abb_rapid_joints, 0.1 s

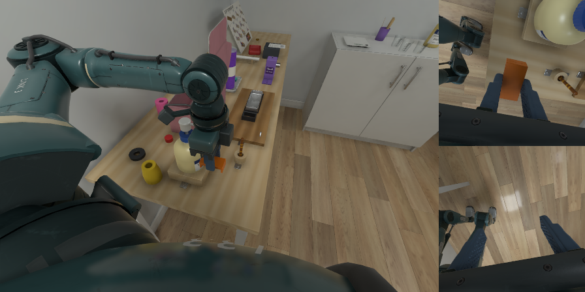R joints 99 74 -90 115 -84 98 25, 388 -341 228, -1 0 -100, 28 -96 0, 84. L joints 92 66 -88 136 90 -91 -3, 324 229 186, 5 0 -100, 95 29 5, 29. Torso joints 385. Base. Head 35 46. Camera 95 47 534, 57 40 -72, 58 -81 0
T_ROB_R: MoveAbsJ [99.2,74.1,-89.8,115.0,-83.6,97.6,25.3], vmax, fine, tool0;
T_ROB_R: g_MoveTo 83.5;
T_ROB_L: MoveAbsJ [91.6,66.1,-88.4,136.4,90.0,-90.6,-2.6], vmax, fine, tool0;
T_ROB_L: g_MoveTo 28.7;
Set_torso [384.8];
Set_base [0.0,0.0,0.0];
Set_head [35.5,45.8];

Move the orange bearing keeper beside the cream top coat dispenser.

T_ROB_L: MoveAbsJ [82.6,63.4,-93.7,135.0,79.4,-84.4,-6.7], vmax, fine, tool0;
T_ROB_L: g_MoveTo 1.0;
Set_base [0.0,-0.2,0.0];
Set_head [35.3,45.8];
